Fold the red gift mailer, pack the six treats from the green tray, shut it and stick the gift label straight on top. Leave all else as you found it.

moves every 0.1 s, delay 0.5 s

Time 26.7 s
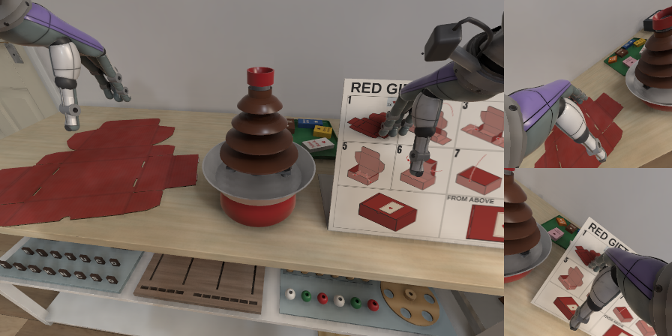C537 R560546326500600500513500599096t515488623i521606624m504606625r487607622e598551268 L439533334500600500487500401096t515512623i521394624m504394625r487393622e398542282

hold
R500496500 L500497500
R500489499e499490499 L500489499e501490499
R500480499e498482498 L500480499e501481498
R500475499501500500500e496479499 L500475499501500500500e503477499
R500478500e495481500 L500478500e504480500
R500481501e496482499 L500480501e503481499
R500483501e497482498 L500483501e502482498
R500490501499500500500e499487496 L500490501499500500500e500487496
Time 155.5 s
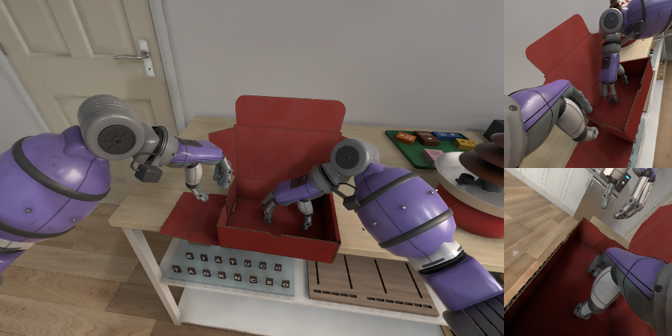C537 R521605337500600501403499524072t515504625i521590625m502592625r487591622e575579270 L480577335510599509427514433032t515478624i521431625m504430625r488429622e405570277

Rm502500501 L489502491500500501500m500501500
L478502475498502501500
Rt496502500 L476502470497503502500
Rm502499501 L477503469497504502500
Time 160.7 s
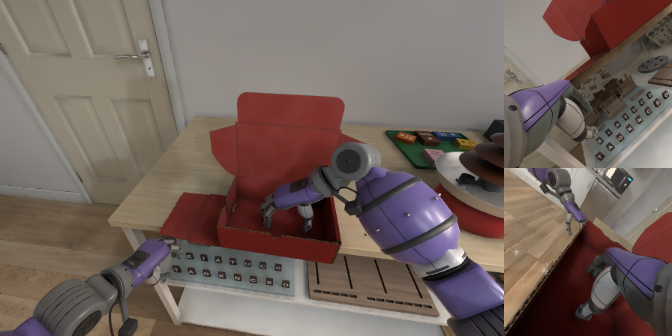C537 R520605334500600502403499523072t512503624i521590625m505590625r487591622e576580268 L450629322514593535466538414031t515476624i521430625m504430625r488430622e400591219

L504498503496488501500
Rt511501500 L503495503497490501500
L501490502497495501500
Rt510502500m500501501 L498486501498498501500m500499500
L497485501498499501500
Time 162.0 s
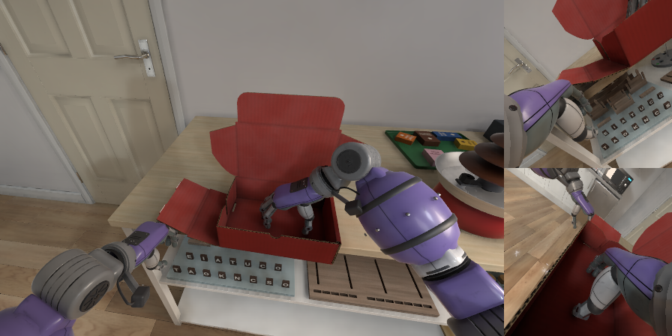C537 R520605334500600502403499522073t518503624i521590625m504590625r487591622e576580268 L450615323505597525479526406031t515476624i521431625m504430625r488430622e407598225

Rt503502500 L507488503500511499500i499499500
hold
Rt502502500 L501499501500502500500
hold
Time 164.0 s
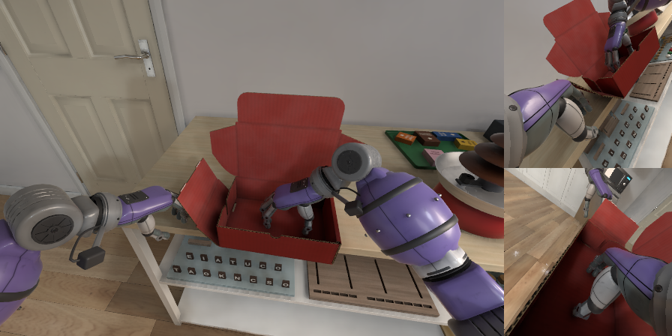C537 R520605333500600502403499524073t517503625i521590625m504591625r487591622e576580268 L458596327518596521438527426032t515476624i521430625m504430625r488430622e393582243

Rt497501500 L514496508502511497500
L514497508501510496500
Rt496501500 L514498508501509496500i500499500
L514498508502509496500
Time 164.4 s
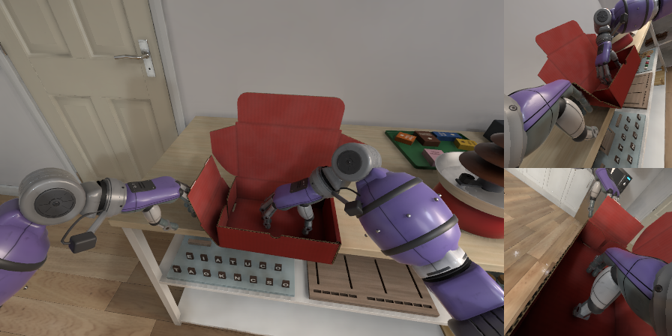C537 R520605333500600502403499524073t516503625i521590625m504591625r487591622e576580268 L462593328524595520426531441032t515476624i521430626m504430625r488430622e392579249

L515497509502510495500i501498500
L515494509502510494500
L516480503502508496500
Rm501502501 L517469495501506498500
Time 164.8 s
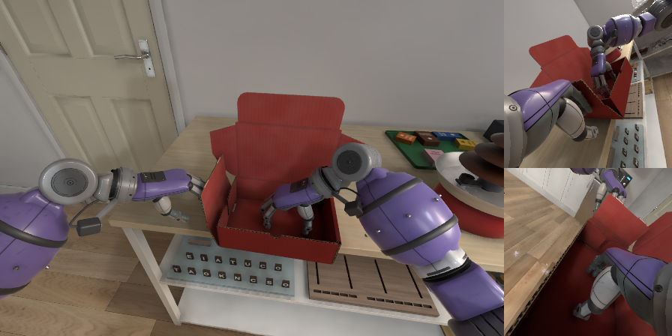C537 R520605333500600502403499524073t516503624i521590625m504591625r487591622e576580268 L469590332533593517418537457031t515476624i520431625m504430625r488430622e396580256

Rt496502500 L522474493499505502500
L526489496498505507500i501496501
Rt496502499 L528501498497506512500i501495501
L525509499496506514500
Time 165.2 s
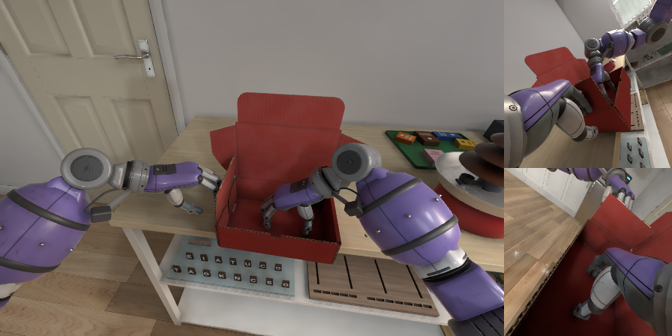C537 R520605333500600502403499524073t516503624i521590625m504591625r487591622e576580268 L476587334543589514416545471031t515476624i521431625m504430625r488430622e403583262

Rt495502500 L517513499497507514500i500494502
L509513500498508511500
L504509500499506507500
L502504501i500498500
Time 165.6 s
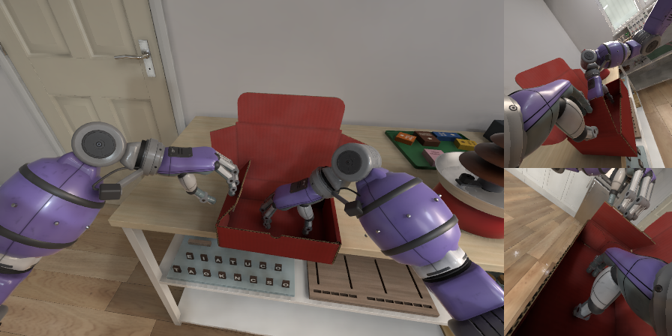C537 R520605333500600501403499524073t516503624i521590625m504591625r487591622e576580268 L485578332538592510411539477030t515476624i521433625m504430625r488430622e406579271

Li500499500
Li500500499
L498502501
L490504502500504499500i500501500
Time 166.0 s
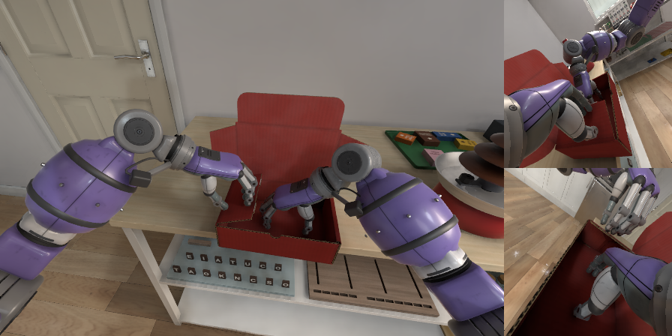C537 R520605333499600501403499524073t515503624i521590625m504591625r487591622e576580268 L491583331521598503403521486033t515476624i521428626m504430625r488430622e413575280

Rt495502500 L482507503500508497500i500502500
L483512503500508492500i500503500
L489516503500506489500
L496520503500505495500i500503500
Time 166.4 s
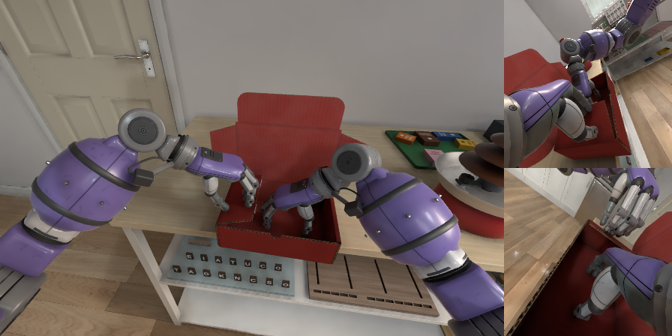C537 R520605333500600501403499524073t515503624i521590625m504591625r487591622e576580268 L491583331520598503403520487033t515476624i521428626m504430625r488430622e414575281

L502523502500505504500i500504499
Rt494502500 L506526502500506510500i500501500m500501500
L506529502500507512500m500501500
L504531502500506511500
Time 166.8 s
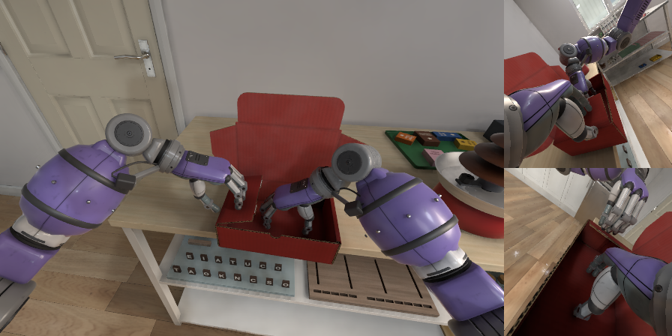C537 R520605333500600501403499524073t515503624i521590625m504591625r487591622e576580268 L485586331529596501404529497033t515476624i521428626m504430625r488430622e412576278

Rm502501502 L503529502500506509500m500503500
Rt494501500 L502518502500504505500
Lt500499500
L500502501
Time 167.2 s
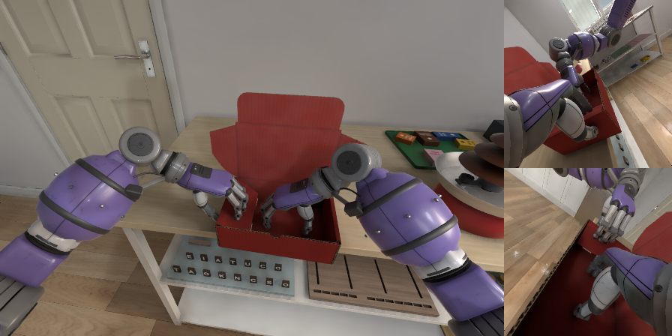C537 R520605333500600501403499524073t515503624i521590625m504591625r487591622e576580268 L486595332524597499403524505032t515476624i521430625m504428625r488429622e414578278

hold
Lt500500501i500504500r500503500
Rt494502500 L499501502i500506500m500501500r500505500
Rm502502501 L498501502500501500500t500498500i500502500r500506500
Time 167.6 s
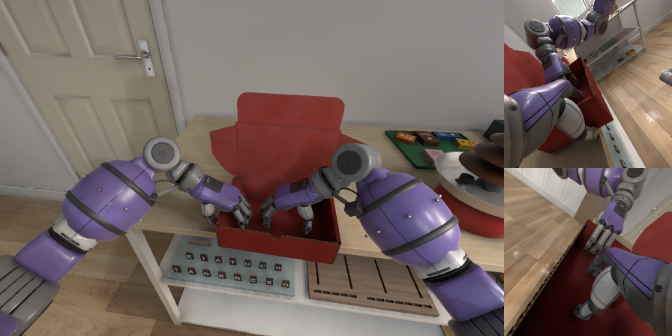C537 R520605333499600502403499524073t515503624i521590625m504591626r487591622e576580268 L486604332514599498402514512033t515477624i521430626m504430625r488429622e418578280

L498500502t501483495i500509497m500505498r500503499
L498500502500501500500t503468489i499517494m500509497r500505498
L498500502t504461483i499523491m500512496r500508498
L498499502500501500500t504464484r500507498
L499498502t504464483i499523491m501512496
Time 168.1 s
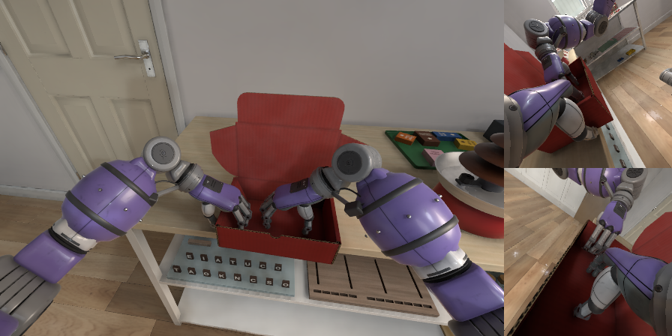C537 R520605333499600502403499524073t515503625i521590625m504591626r487591622e576580268 L486605332514599498402514512032t515478625i521432626m504430625r488431622e418578281

L500497502500501500500t504465484i499521492m501510497r501506499
Rt494502499 L501496502t504467484m500508498r501502500
L501496502500501499500t503471485i499517493m500507498r500502500
Lt503470484i499519492m500508497r500502500
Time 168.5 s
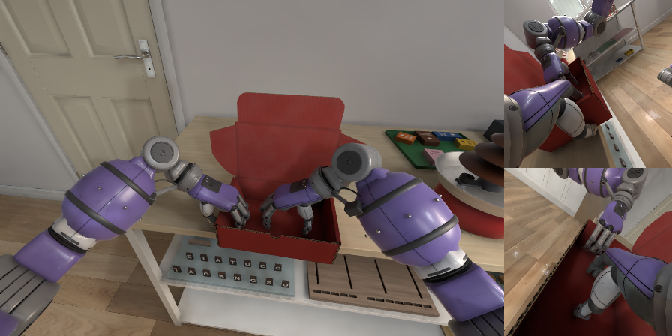C537 R520605333499600502403499524073t515503625i521590625m504591626r487591622e576580268 L485605332514599498402514514022t515471623i521435625m504434624r487434621e417578281

Rt496503500m501503501 Lt503469484i499520492m501509497
Li500520491m500509496r500503499
Rt497504500 Lt503467483i499521491m500510496r500503499
Rm501503501
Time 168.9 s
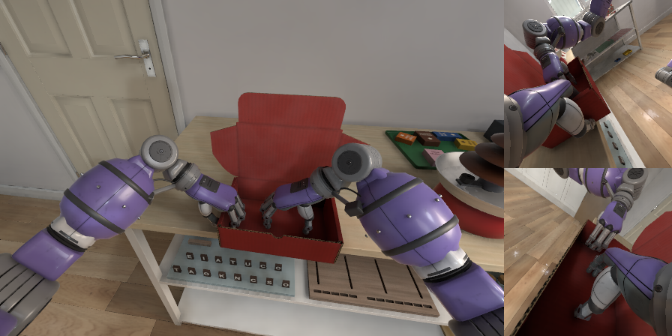C537 R520605333499600502403499524073t514502624i521590625m504590625r487591622e576580268 L484605332513599498402513515004t517462622i521443623m504442623r488441620e417578281

hold
R500512498t499507501i500497500m500498501r500497500 Lm501511495
R500506499499499500500t501506501i500498500m500499500r500495500
R500498499500500500500t501511500i500495500m500497500
R499490499t502517500i499493500m500496500
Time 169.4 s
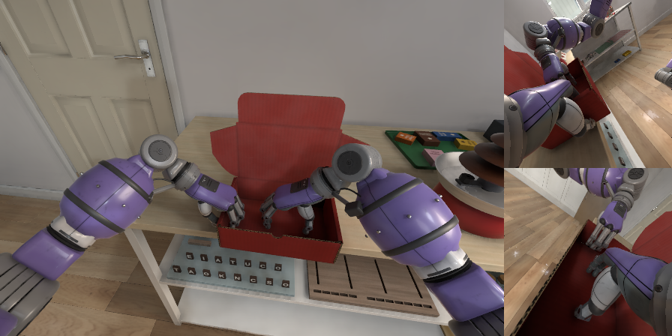C537 R520605333499600502403499524073t514502624i521590625m504590625r487591622e576580268 L484605332513599498402514516004t516462622i519444624m504443623r488442620e417578281

R498481500500501501500t502516499i499492500m500494500
R495474506501504502500t500496500i500501500m500498500
R493472511503508502500i500503500m500499500
R495482509502507501500 Lt502467483m501511494r500503499
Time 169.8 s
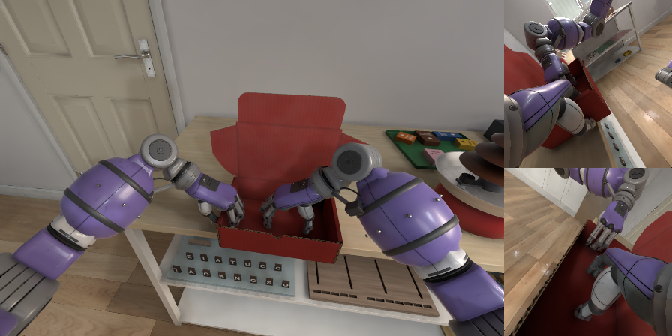C537 R520605333499600501403499524072t514503624i521589625m504591625r487589622e576580268 L484604332514599498402514516003t516462623i522445625m504444624r488442620e417578281

R498494503501503501500i500501500
R500500500t500498500
hold
Li497519491m501512493r501503499
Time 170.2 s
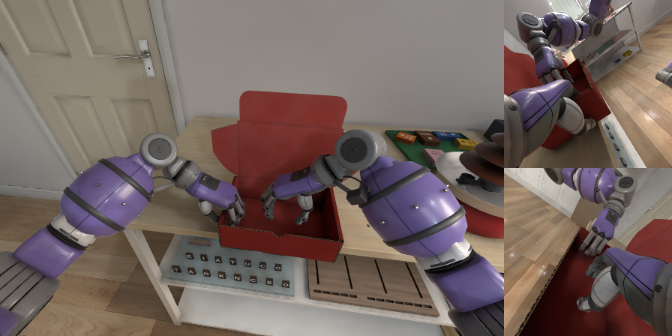C537 R519598334498600502404498527050t516519624i521582625m504585625r487587622e576578270 L484604332514599498402514516003t517462623i522444625m504444624r488442620e417577281

R497492505501503501500 L500499500
R494481511502507502500 L500499499
R481477514502507500500 L500499499
R466482515500503497500
